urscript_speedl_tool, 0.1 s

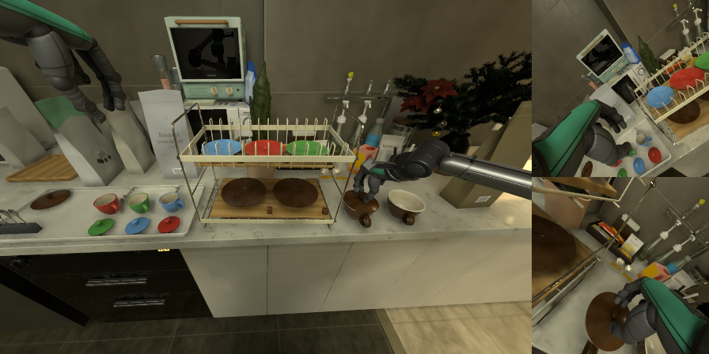R 308 373 425, 1 100 3, -4 -3 100, 30, tips 15 24 125, 24 69 126, 6 69 125, -10 41 66, -22 39 59. L -248 73 285, -1 99 17, 0 17 -99, 23, tips 15 -28 125, 23 -66 126, 6 -66 125, -10 -40 66, -21 -39 60. Base. Head 0 30. Camera 470, 0 59 81, 100 0 0

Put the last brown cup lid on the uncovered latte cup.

speedl(in_tool([0.000, 0.009, -0.143, 0.00, 0.00, 0.00]), a=5) # right
rq_move(174) # right
set_thumb([0.000, 0.000, 0.000]) # right
set_index([0.000, 0.000, 0.000]) # right
set_middle([0.000, 0.000, 0.000]) # right
set_ring([0.000, 0.000, 0.000]) # right
set_little([0.000, 0.000, 0.000]) # right
speedl(in_tool([0.000, 0.000, 0.000, 0.00, 0.00, 0.00]), a=5) # left
rq_move(194) # left
set_thumb([0.000, 0.000, 0.000]) # left
set_index([0.000, 0.000, 0.000]) # left
set_middle([0.000, 0.000, 0.000]) # left
set_ring([0.000, 0.000, 0.000]) # left
set_little([0.000, 0.000, 0.000]) # left
set_base([0.000, 0.000, 0.00])
set_head([0.00, 0.00])
